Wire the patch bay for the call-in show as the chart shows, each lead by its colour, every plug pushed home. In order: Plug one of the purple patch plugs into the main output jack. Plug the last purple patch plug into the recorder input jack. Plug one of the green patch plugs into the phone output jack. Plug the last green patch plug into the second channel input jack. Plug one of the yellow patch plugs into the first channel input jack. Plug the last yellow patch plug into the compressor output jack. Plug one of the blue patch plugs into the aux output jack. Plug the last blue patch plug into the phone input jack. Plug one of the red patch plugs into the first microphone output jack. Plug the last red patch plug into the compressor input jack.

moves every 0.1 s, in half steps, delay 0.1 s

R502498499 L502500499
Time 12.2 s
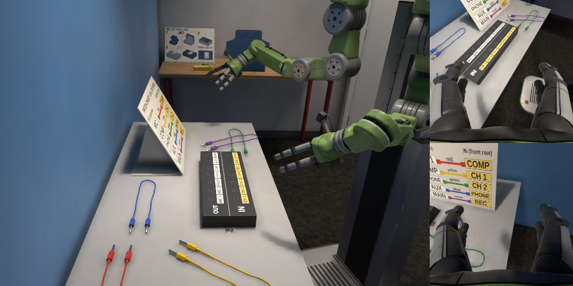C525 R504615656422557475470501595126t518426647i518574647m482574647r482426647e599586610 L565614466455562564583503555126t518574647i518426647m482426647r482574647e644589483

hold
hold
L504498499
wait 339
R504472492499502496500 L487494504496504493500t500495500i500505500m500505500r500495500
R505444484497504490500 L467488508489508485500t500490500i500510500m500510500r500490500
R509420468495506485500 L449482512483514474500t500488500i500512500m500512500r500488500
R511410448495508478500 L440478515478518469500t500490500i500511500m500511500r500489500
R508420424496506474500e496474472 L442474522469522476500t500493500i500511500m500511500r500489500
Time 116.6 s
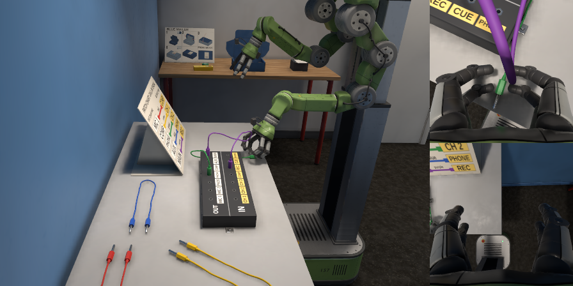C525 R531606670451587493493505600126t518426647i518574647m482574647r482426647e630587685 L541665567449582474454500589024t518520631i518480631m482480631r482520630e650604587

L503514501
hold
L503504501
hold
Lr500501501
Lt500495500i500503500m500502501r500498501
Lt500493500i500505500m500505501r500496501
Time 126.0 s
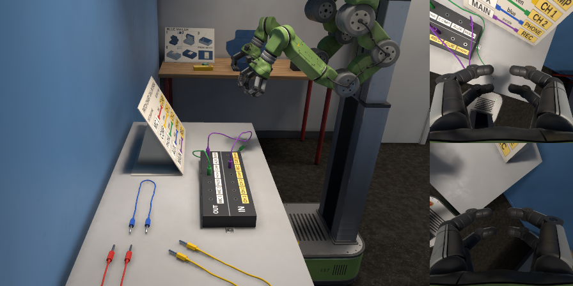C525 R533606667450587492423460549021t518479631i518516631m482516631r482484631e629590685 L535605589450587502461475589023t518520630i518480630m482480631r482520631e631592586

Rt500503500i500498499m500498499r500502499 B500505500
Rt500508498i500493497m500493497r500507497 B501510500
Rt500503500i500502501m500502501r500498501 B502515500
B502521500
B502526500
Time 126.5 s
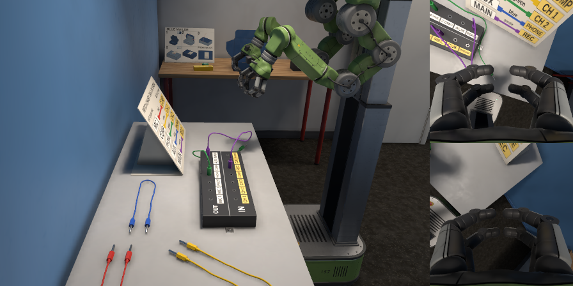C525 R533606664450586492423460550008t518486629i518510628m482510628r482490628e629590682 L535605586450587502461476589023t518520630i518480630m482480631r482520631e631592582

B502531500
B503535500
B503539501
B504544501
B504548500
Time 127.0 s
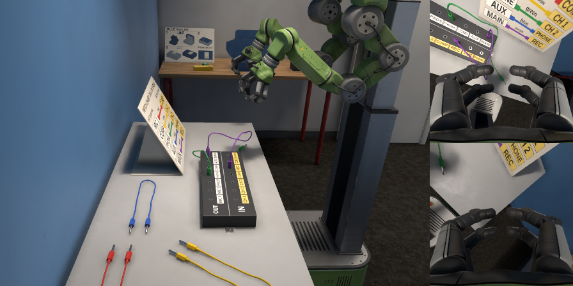C525 R532606646450586492423460549015t518484630i518515630m482515630r482485630e629590665 L534605568450587502461475589023t518520630i518480630m482480631r482520631e631592565

B504551500
B504555500
B505559501
B505561501
B505563500
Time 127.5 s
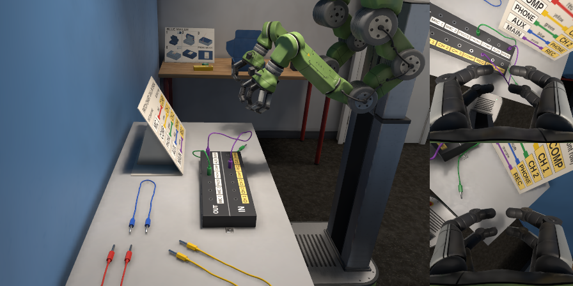C525 R531606618450586492423460549015t518484630i518515630m482515630r482485630e628590637 L534605540450587502461475589023t518520630i518480630m482480631r482520631e630592537

B505566500
B505568500
B506569501
B506569501
B506570500
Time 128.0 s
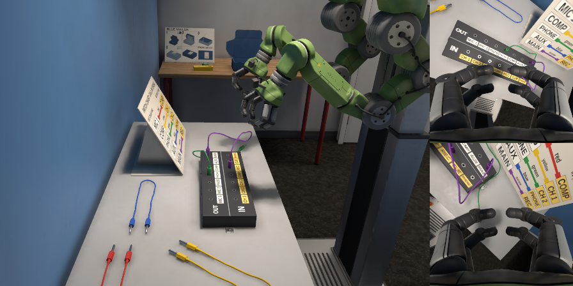C525 R530606583450587492423460549015t518484630i518515630m482515630r482485630e627590601 L533605504450587502461475589023t518520630i518480630m482480631r482520631e629592502

B505570500
B506571500
B506570501
B506569501
B505567501
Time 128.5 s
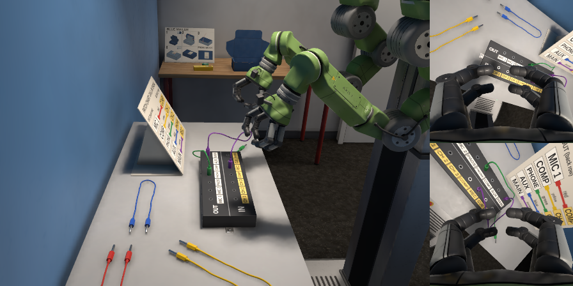C525 R529605545450586492423460549015t518484630i518515630m482515630r482485630e625590564 L532605467450587502461475588023t518520630i518480630m482480631r482520631e628592464

B505566500
B505564500
B505561500
B505559501
B504556501
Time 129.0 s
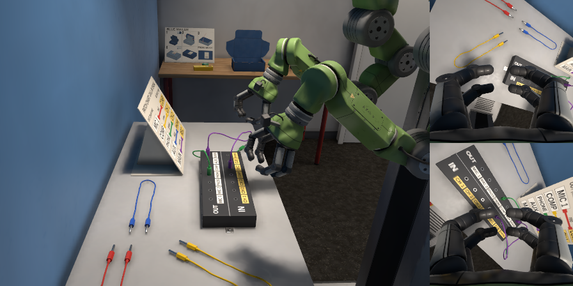C525 R528605510450587492423460549015t518484630i518515630m482515630r482485630e625590529 L531605432450587502460475588023t518520630i518480630m482480631r482520631e627592430

B504552500
B504548500
B504545500
B503541500
L501498504 B503536500
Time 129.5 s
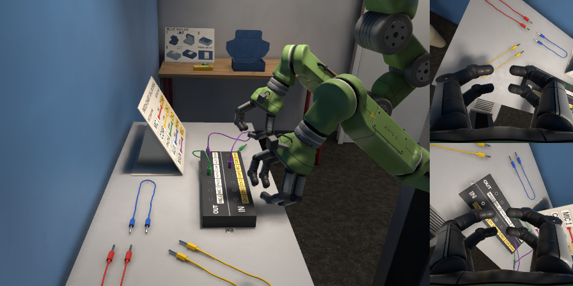C525 R528605482450587492422460549015t518484630i518515630m482515630r482485630e624590502 L530605404450587502460475588023t518520630i518480630m482480631r482520631e627592402

B503531501
B502526500
B502521500
B501516500
B501511500
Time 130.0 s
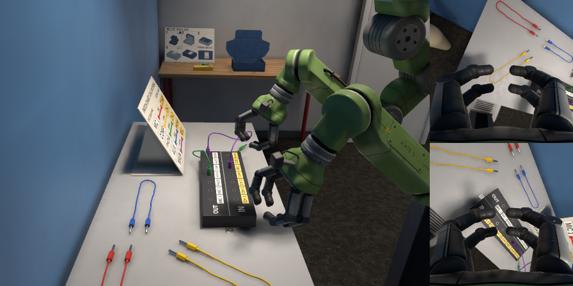C525 R527606466451587492422460549015t518484630i518515630m482515630r482485630e623590486 L530605388450587502460475588023t518520630i518480630m482480631r482520631e626592387

B500506500
hold
hold
hold
R501504502 L501504502
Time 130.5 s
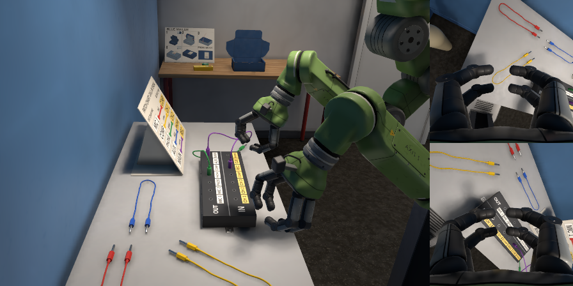C525 R527606464450587492422460549015t518484630i518515630m482515630r482485630e623590483 L530605385450587502460475588023t518520630i518480630m482480631r482520631e626592384

R502518499e500518500 L502518499e500518500
R502534499e500534500 L502534499e500534500
R502544499e502544499 L502544499e502544499
R502544499e500544500 L502544499e502544499
R502540499e498542501 L502540499e498542501
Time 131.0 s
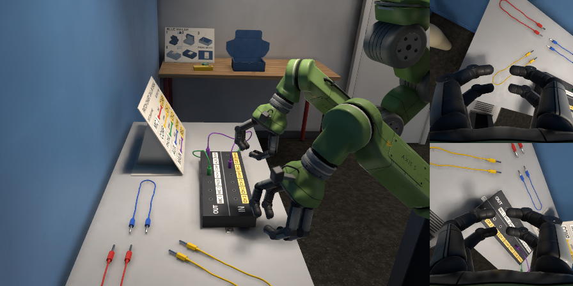C525 R527612464451587492422460549015t518484630i518515630m482515630r482485630e624596483 L530612386450587502460475588023t518520630i518480630m482480631r482520631e626598384

R500524500e497530499 L501524502e496530499
hold
R503500501 L502500499
hold
hold
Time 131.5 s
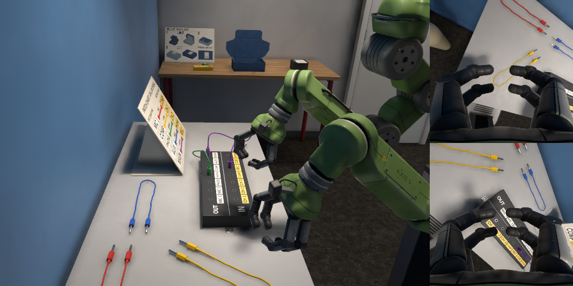C525 R527618464450586492422460549015t518484630i518515630m482515630r482485630e623602483 L530617386450587502460475588023t518520630i518480630m482480631r482520631e626604384

hold
R493500519506504492500e473500494
R485500540515508481500e445494490
R474498558522512470500
R470498572529516464500e402470487
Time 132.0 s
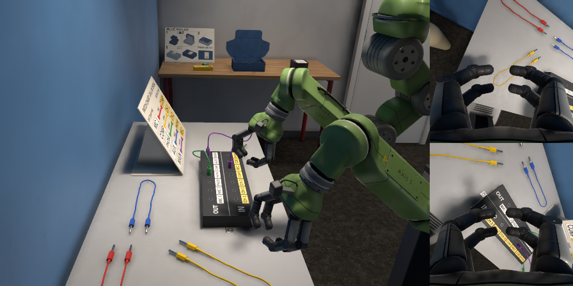C525 R526618468456590498421463549015t518484630i518515630m482515630r482485630e618602482 L530617386450587502460475588023t518520630i518480630m482480631r482520631e626604384

R472498586529516464500e407470491 Le498504501
R476496598524514469500
R486498605510512478500
R498500609498508488500
R505500611491504497500
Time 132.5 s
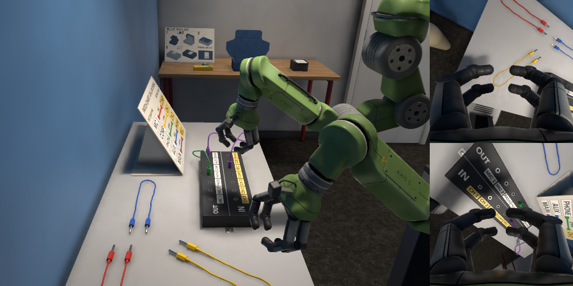C525 R520618492485597519419477553015t518484630i518515630m482515630r482485630e598593482 L530618385451587502460475588023t518520630i518480630m482480631r482520631e626604384

R509502610484502501500e487506538
R513504609478500505500
R515504608477498507500
R517500608478496509500
R519502609480496508500
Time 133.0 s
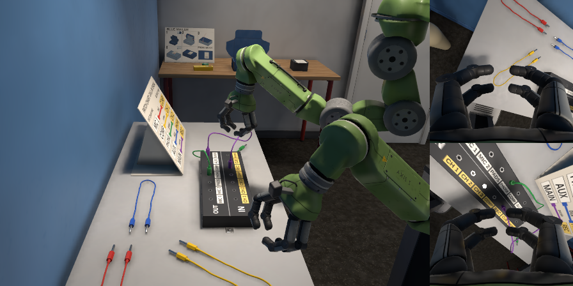C525 R522619518485599505419485557015t518484630i518515630m482515630r482485630e595592492 L530617386450587502460475588023t518520630i518480630m482480631r482520631e626605384

R519502607486500502500
R518502605494502495500
R524502604497502497500
R533506601496502499500e493478552 Le500502500
R539516597e498488549
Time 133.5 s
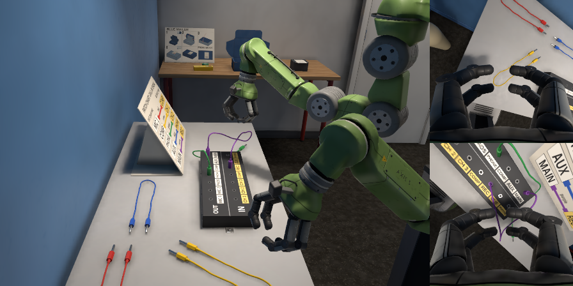C525 R527620549484598490419492558015t518484630i518515630m482515630r482485630e591587508 L530617386450587502460475588023t518520630i518480630m482480631r482520631e626605384

R537528593502498499500e498504549 Le500496500
R526548584505496496500
R513564576508492491500
R498582559513490488500
R487588546516490485500
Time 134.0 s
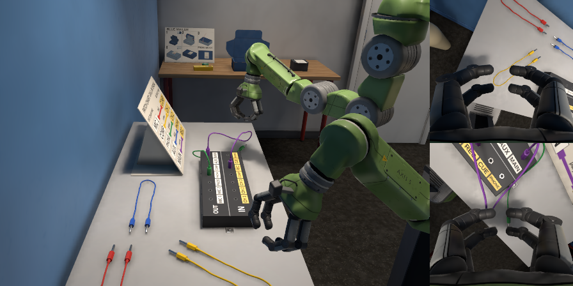C525 R534631573487599489417495556015t518484630i518515630m482515630r482485630e589588521 L530617386450587502460475588023t518520630i518480630m482480631r482520631e626604384

R482588529516490485500
R484580517515490487500
R490562507512494492500
R492542502510496497500
R495522497
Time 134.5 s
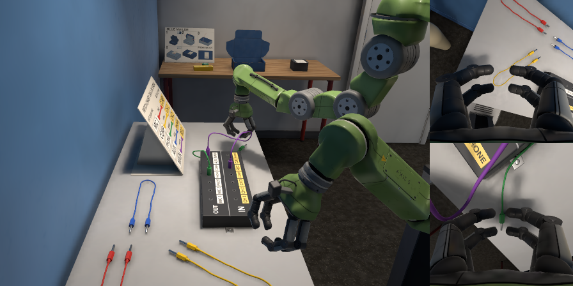C525 R531652582500600498413501548015t518484630i518515631m482515630r482485630e582595525 L530617386451587502460475588023t518520630i518480630m482480631r482520631e626604384

hold
hold
R501498497
hold
hold
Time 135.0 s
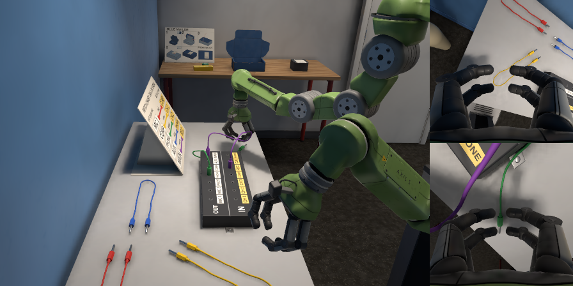C525 R531655582500600500412500547015t518484630i518515631m482515630r482485630e582596524 L530617386451587502460475588023t518520630i518480630m482480631r482520631e626604384

R501496496
hold
hold
hold
R503518497500502500500
R503540495500504500500
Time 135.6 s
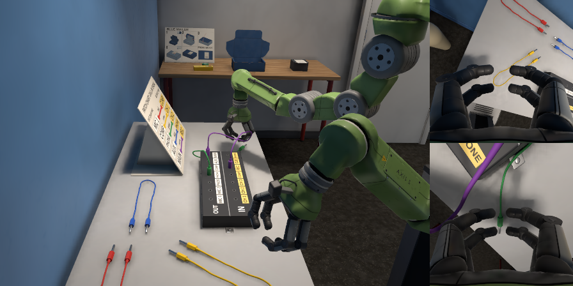C525 R530655582500600500412500547015t518484630i518515631m482515630r482485630e582597524 L530617386450587502460475588023t518520630i518480630m482480631r482520631e626604384

R503554495500504500500
R501554497500504500500
R503544497
R503530497
R503518497
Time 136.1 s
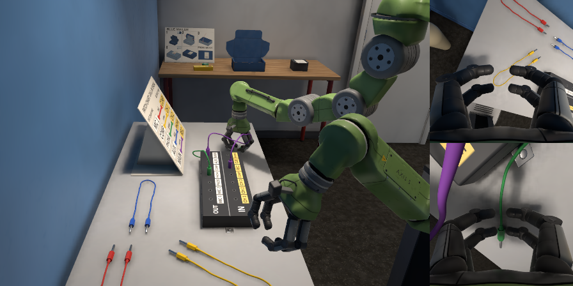C525 R530668581501600499414501550015t518484630i518515631m482515630r482485630e582600524 L530617386450587502460475588023t518520630i518480630m482480631r482520631e626604384

R502508499
R502504499
hold
hold
hold
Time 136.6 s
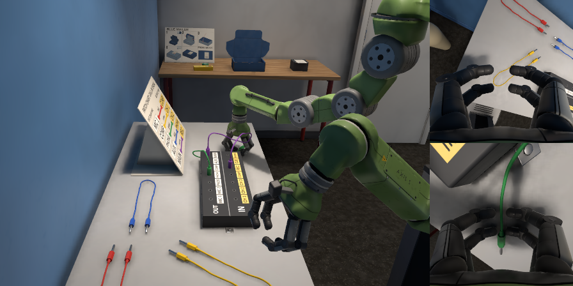C525 R531671581500600500414501550015t518484630i518515630m482515630r482485630e582601524 L530617386450587502460475588023t518520630i518480630m482480631r482520631e626604384

Ri500501500
hold
hold
hold
hold
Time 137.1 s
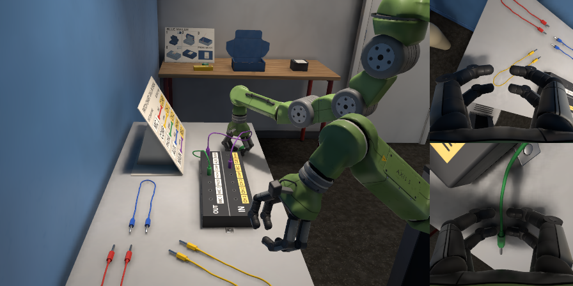C525 R531671581500600500414500550016t518484630i518516630m482515630r482485630e582601524 L530617386450587502460475588023t518520630i518480630m482480631r482520631e626604384

Rt500503500i500497500m500497500r500503500
Rt500505500i500495500m500495500r500505500
hold
Rt500504500i500495500m500495500r500505500
Rt500503500i500495500m500495500r500505500
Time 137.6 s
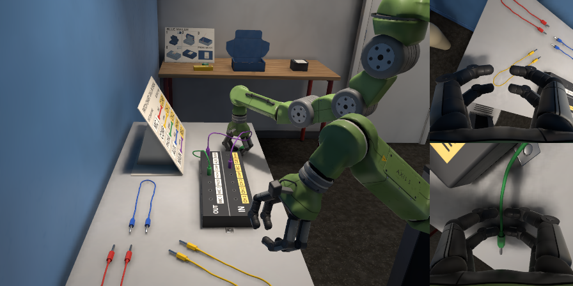C525 R531671581500600500414500550007t518489630i518511630m482511630r482489631e582601524 L530617386450587502460475588023t518520630i518480630m482480631r482520631e626604384

Rt500503500i500495500m500498500r500501500
Rt500504500i500495500m500501500r500499500
Rt500504500i500495500
Rt500505500i500494500
Rt500502498i500496498m500496498r500504498
Rt500506495i500490493m500490494r500510494
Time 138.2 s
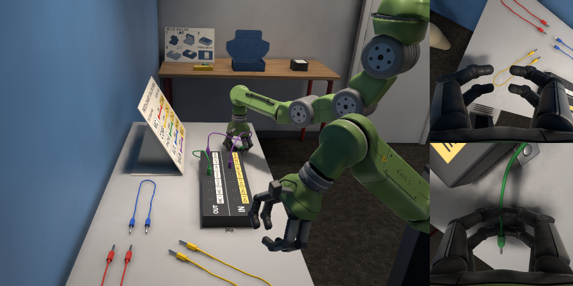C525 R531670581500600500414500550000t518492632i518508632m482511631r482489631e582600524 L530617386450587502460475588023t518520630i518480630m482480631r482520631e626604384

Rt500510492i500484489m500485491r500516491
R501498497t500511492i500483488m500484490r500516490
R501490497t500509494i500486491m500487493r500513493
R502480499t500506496i500491494m500492496r500508496
R502468499t500505497i500492496m500494497r500507497
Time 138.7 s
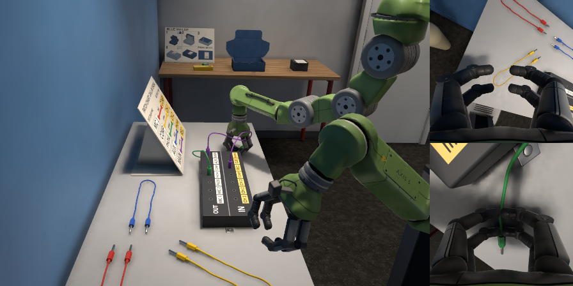C525 R531670581500600500414500550000t518492631i518506631m482508629r482492630e582601524 L530617386451587502460475588023t518520630i518480630m482480631r482520631e626604384

R503460497
R501454497
R502454499i500491495m500492496r500508496
R502470499i500492495m500493497r500507496
hold
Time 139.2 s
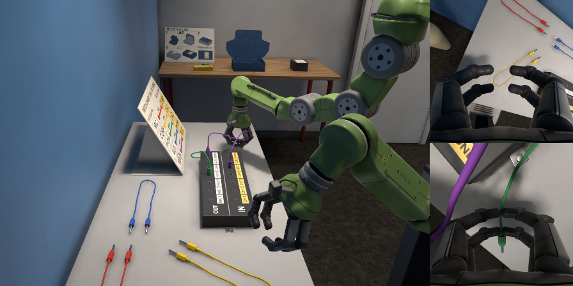C525 R530660581500600500413500550000t518492631i518507631m482508630r482491630e582598524 L530617386450587502460475588023t518520630i518480630m482480631r482520631e626604384

Rm500493496
hold
R501494497501502502500
R493474498506504506500e504508492
R484452501512508511500e504508486
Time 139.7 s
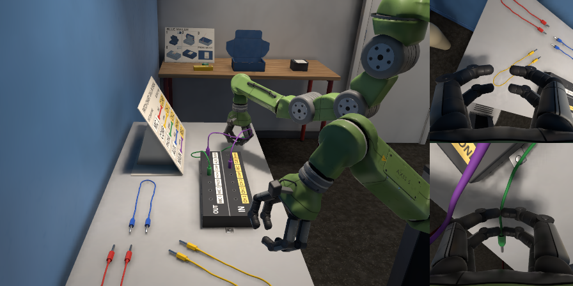C525 R530659581500600500414500551000t518492631i518507631m482508630r482491631e582598524 L530617386451587502460475588023t518520630i518480630m482480631r482520631e626604384

R468428506520514517500
R456412507526520521500
R451404503525522526500
R453404496520524529500
R457404482510524531500
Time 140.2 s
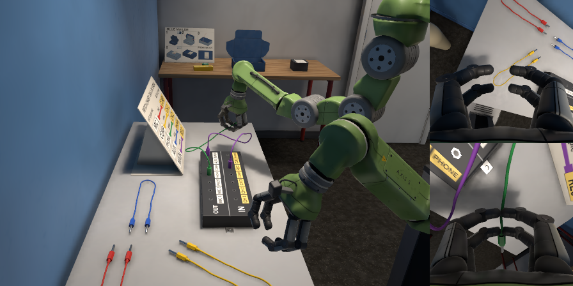C525 R521640583485597519423477560000t518492631i518507631m482508630r482491631e583598519 L530617386451587502460475588023t518520630i518480630m482480631r482520631e626605384

R461406468499526530500
R467412449485526526500i500491495m500492496r500508496
R479422431474524525500t500507496i500489494m500491495r500510495
R488436416467524523500t500508495i500488493m500489494r500511494
R498452406463524524500t500509494i500487491m500488492r500513492e523494474
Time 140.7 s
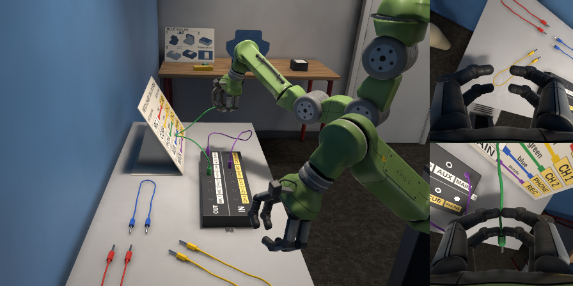C525 R510617573466592520448464577000t518492631i518507631m482508630r482491631e584593514 L530617386451587502460475588023t518520630i518480630m482480631r482520631e626605384

R508470399467524527500t500510493i500485490m500486491r500514491
R515484393473526527500t500511493i500484489m500485491r500515490
R507494389483524520500
R495498389493522511500
R481500391498520501500
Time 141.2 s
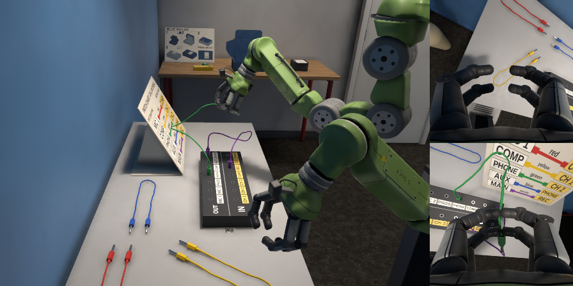C525 R511609546448585509475475594000t518493631i518507631m482508630r482492630e595597501 L530617386451587502460475588023t518520630i518480630m482480631r482520631e626605384

R471500392503520495500
R465500394506518492500e484498461
R463498394508518493500e477498461
R465496394508520500500t500509494i500486491m500487492r500513492e481500460
R471496394507522510500t500506496i500490494m500492495r500509495e491508459 Le500498500
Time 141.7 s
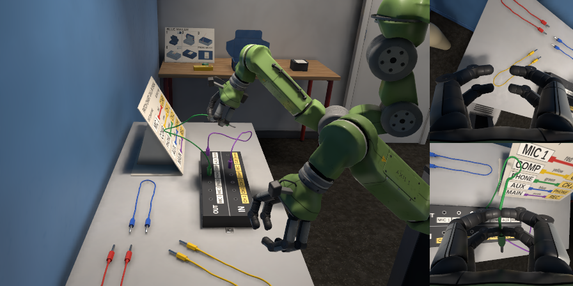C525 R503609518454586521492472596000t518493631i518507631m482507630r482492630e594598489 L530618386451587502460475588023t518520630i518480630m482480631r482520631e626605384

R484498396506522525500t500505497i500491495m500493496r500507496
R499502402504522539500
R515512422498518549500m500492496r500508496
R529524445494512554500
R540536469490506555500t500507496i500489494m500491495r500510495
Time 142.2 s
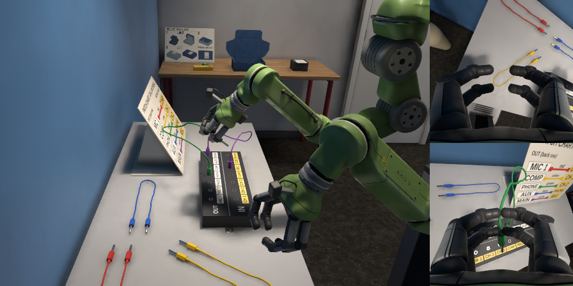C525 R498609495442574535516469594000t518493631i518507631m482508630r482491631e602605480 L530618386451587502460475588023t518520630i518480630m482480631r482520631e626605384

R548546485490502555500t500508494i500487492m500489493r500512493
R552554500492500555500t500509494i500486491m500488492r500513492
R554558511493498552500t500510493i500485490m500486491r500514491
R553560515493496544500i500484489m500485491r500515490
R548560519495494537500
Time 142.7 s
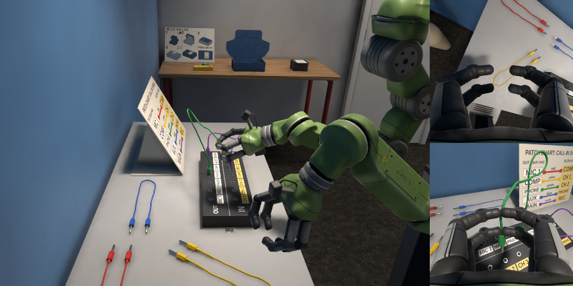C525 R509619489415541533531489594000t518493631i518506631m482508630r482492630e637616487 L530617386450587502460475588023t518520630i518480630m482480631r482520631e626605384

R536550516498496528500t500510493
R524538511499496517500
R513522507500498508500t500509494i500486491m500487492r500513492
Rt500506496i500490494m500492495r500509495
Rt500505496i500492495m500493496r500507496
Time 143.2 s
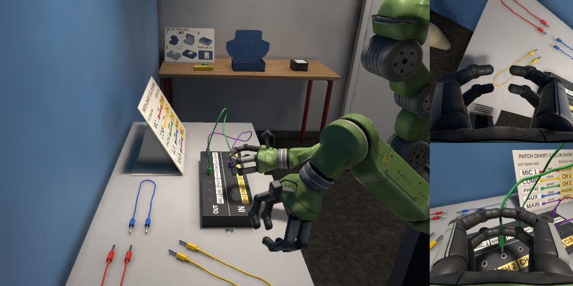C525 R518631492406519528529500596000t518493631i518506631m482507630r482492630e652617489 L530617386450587502460475588023t518520630i518480630m482480631r482520631e626605384

R501500502
Rt500505497
hold
hold
hold
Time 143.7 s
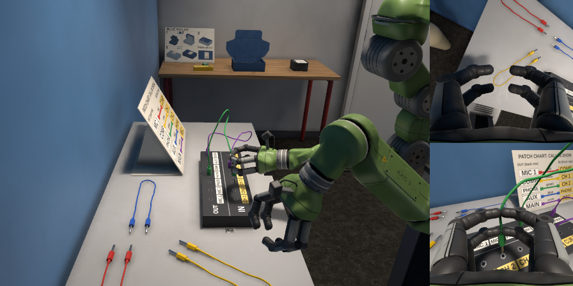C525 R518631492406519529529500596000t518492631i518506631m482508630r482491631e652617488 L530617386450587502460475588023t518520630i518480630m482480631r482520631e626605384

R499512503
R497526503
R499528503
R501524502
R502520499
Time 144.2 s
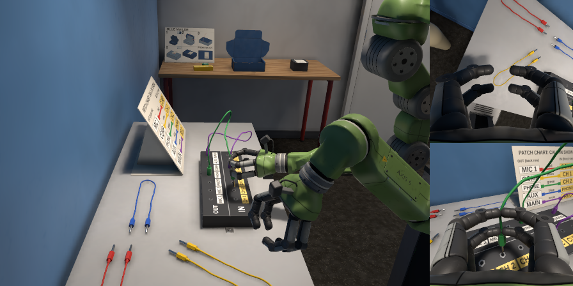C525 R517635493406519529529500596000t518492631i518506631m482508630r482491631e652618488 L530617386450587502460475588023t518520630i518480630m482480631r482520631e626605384

R502518499
R504516499
R506514500
R506510498
R504504499
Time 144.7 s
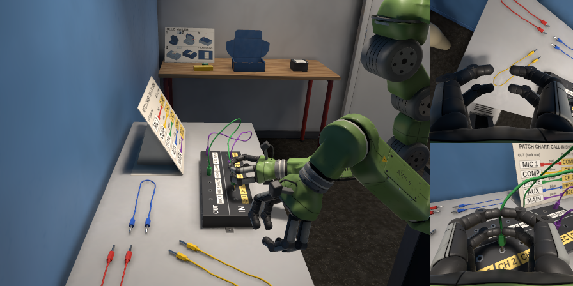C525 R518640493406519529529500596000t518492631i518506631m482508630r482491631e652619488 L530617386450587502460475588023t518520630i518480630m482480631r482520631e626605384

Rt500507496i500490494m500491495r500509495
Rt500508495i500488493m500490494r500511494
Ri500487492m500488493r500512493
R503504501499500498500t500510493i500485490m500486491r500514491
R503510501496502489500t500511493i500484489m500485490r500516490
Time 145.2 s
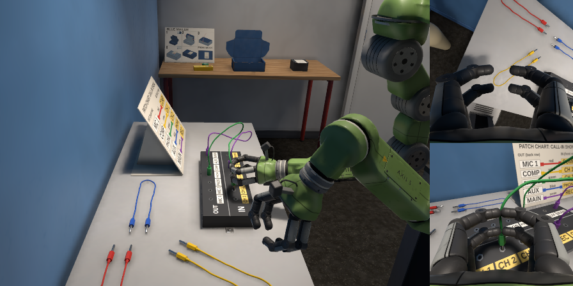C525 R518640492406519529529500596000t518493631i518506631m482508630r482491630e652619488 L530617386450587502460475588023t518520630i518480630m482480631r482520631e626605384

R504518501495502476500
R504526499494500473500
R504534501492500473500
R501530502493500477500
R503534501493500479500
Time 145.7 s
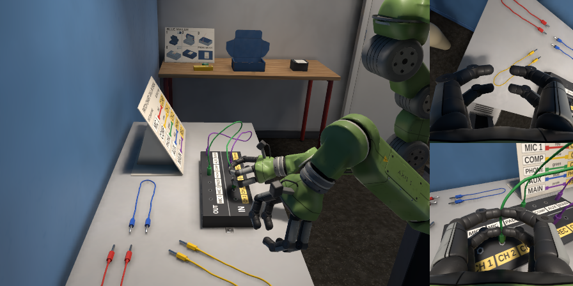C525 R518643492410534528530500595000t518493631i518506631m482508630r482492630e650617487 L530617386450587502460475588023t518520630i518480630m482480631r482520631e626605384

R503534501
R503524501
R503518501501498496500
R504516501
R504512501
